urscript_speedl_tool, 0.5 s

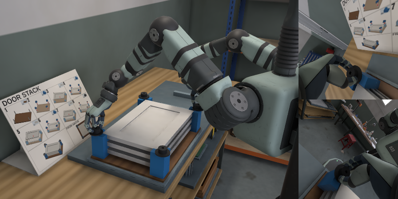R 235 559 1217, 0 100 1, 87 1 -49, 25, tips 13 20 104, 20 58 105, 5 58 104, -8 34 53. L -181 557 988, 0 100 0, 75 0 66, 25, tips 12 -21 104, 20 -57 105, 5 -59 105, -8 -34 54. Base. Camera 716, 1 41 91, 100 -3 0

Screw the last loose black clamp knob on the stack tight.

speedl(in_tool([0.002, 0.002, 0.000, 0.00, -0.01, 1.66]), a=5) # right
rq_move(223) # right
set_thumb([-0.001, -0.009, 0.005]) # right
set_index([0.002, 0.004, 0.001]) # right
set_middle([0.000, 0.004, 0.002]) # right
set_ring([0.000, 0.000, -0.007]) # right
speedl(in_tool([0.000, 0.001, 0.000, -0.01, 0.00, 1.62]), a=5) # left
rq_move(226) # left
set_thumb([-0.002, -0.003, 0.000]) # left
set_index([0.000, 0.002, -0.001]) # left
set_middle([0.000, 0.001, -0.001]) # left
set_ring([0.000, 0.000, -0.007]) # left
set_base([0.000, 0.000, 0.000])
